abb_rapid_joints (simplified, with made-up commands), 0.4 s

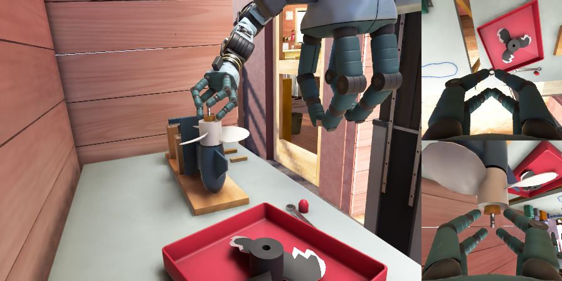R joints 30 66 -71 128 11 -29 -43, 430 -102 237, 60 55 -58, -67 74 1, 36, tips 19 -25 131, 19 27 132, -19 15 129, -19 -15 129. L joints 37 68 -43 122 73 -96 130, 392 286 287, 0 0 -100, -10 -100 0, 6, tips 18 11 131, 19 -11 130, -19 -5 128, -19 5 128. Torso joints 839. Base. Camera 605 536 355, -26 -92 -29, -96 29 -7
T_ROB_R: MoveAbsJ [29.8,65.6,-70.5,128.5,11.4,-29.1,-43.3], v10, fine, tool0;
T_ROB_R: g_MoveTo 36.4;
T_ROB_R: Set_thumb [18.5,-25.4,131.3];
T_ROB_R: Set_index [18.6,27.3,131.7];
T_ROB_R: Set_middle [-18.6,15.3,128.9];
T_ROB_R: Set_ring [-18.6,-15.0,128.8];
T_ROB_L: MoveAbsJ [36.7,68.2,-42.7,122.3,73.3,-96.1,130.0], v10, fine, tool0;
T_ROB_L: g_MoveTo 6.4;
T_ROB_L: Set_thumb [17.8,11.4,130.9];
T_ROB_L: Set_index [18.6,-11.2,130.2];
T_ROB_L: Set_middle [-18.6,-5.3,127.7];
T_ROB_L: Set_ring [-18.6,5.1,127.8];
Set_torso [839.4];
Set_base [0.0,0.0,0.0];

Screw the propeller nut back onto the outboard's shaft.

T_ROB_R: MoveAbsJ [33.4,71.9,-69.4,136.4,17.5,-31.6,-44.6], v100, fine, tool0;
T_ROB_R: g_MoveTo 40.6;
T_ROB_R: Set_thumb [18.5,-28.1,130.8];
T_ROB_R: Set_index [18.6,28.3,130.7];
T_ROB_R: Set_middle [-18.6,26.6,130.9];
T_ROB_R: Set_ring [-18.6,-27.1,130.6];
T_ROB_L: g_MoveTo 0.0;
T_ROB_L: Set_thumb [18.8,-6.6,121.9];
T_ROB_L: Set_index [17.6,16.8,114.2];
T_ROB_L: Set_middle [-18.6,13.5,116.7];
T_ROB_L: Set_ring [-18.6,-13.2,117.0];
Set_base [0.1,0.0,0.0];
